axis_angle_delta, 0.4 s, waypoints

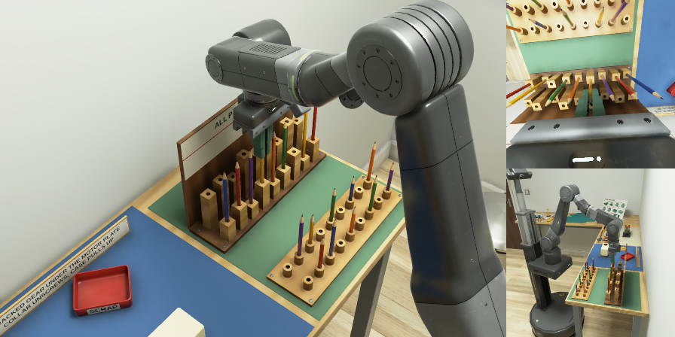R 606 -55 156, 0 0 -100, -23 97 0, 6. Base. Camera -34 456 890, 57 -44 -69, -61 -79 -1

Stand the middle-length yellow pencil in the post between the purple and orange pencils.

position: 0.0 0.0 -0.1; gripper: 2.0
base: 0.0 0.0 0.0
